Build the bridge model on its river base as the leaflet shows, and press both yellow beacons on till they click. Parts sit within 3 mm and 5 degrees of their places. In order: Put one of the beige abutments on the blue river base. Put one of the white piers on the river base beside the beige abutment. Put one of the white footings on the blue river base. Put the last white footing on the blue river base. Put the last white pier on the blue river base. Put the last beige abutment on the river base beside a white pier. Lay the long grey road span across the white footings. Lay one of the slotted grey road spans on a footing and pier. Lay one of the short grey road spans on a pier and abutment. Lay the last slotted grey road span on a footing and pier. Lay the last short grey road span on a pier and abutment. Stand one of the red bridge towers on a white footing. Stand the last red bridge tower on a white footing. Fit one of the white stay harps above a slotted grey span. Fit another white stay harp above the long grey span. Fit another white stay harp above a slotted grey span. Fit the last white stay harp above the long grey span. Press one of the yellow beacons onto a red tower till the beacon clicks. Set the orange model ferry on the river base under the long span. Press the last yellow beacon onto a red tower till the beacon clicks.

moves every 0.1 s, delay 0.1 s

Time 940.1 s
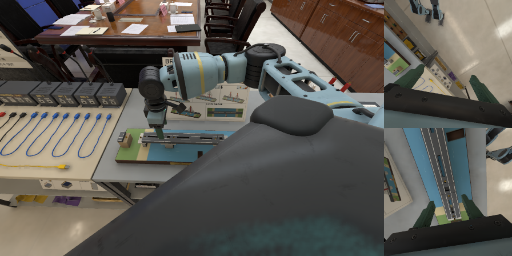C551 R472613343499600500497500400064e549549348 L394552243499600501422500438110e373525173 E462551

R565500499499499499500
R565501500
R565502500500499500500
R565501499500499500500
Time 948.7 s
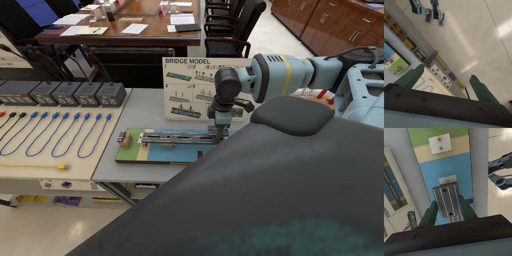C551 R520614343500600499500499400049e599546335 L394552242499600501422500438110e373525173 E462551

R437501500
R437500501
R437501501
R437501501501501500500
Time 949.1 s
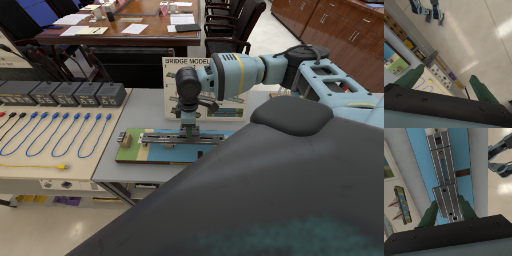C551 R492614343500600499499499400049e572550346 L394552242499600501422500438110e373525173 E462551

R437501501e437502503
R436501501e438501498
R436501502e438502492
R437502502500501501500e439503487
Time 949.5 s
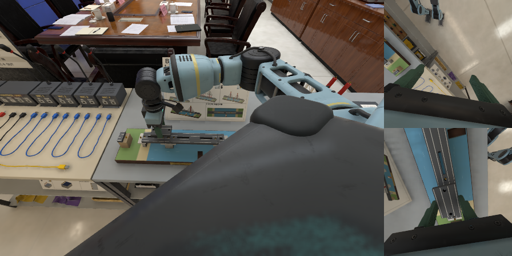C551 R464615343500600500498500400049e543551348 L394552242499600501422500438110e373525173 E462551

R444503501
R454507501
R466508502
R479509502
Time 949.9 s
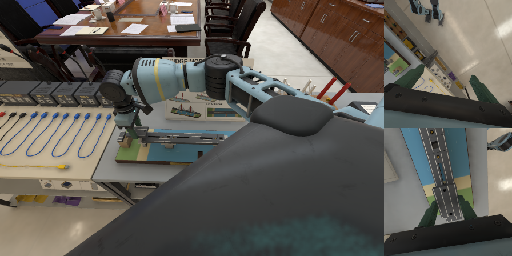C551 R441617343500600499497499400049e519553341 L394552242499600501422500438110e373525173 E462551

R489509502501500500500
R493507501
R496504501
R499501501
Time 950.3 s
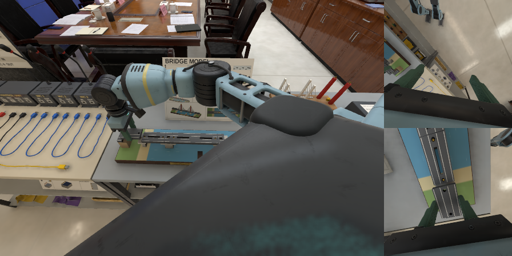C551 R435620343500600500497500400049e511555336 L394552242499600501422500438110e373525173 E462551

hold
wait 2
R500501500
R500503499
R501504499500501500500
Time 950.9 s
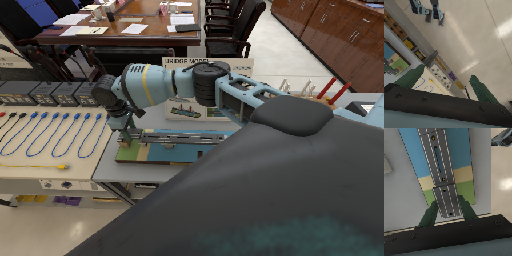C551 R435621343500600500497500400049e511556336 L394552242499600501422500438110e373525173 E462551

R500504500
R500504500
R500504499
R500504500
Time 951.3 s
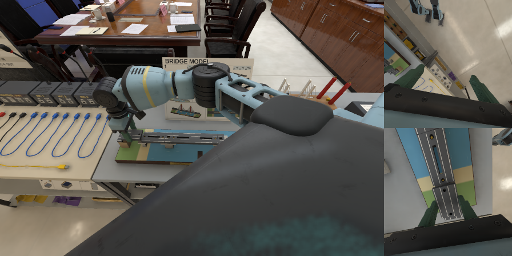C551 R435622343500600500496500400049e511557336 L394552242499600501422500438110e373525173 E462551

R500504500
R500504500
R500504500
R500504500
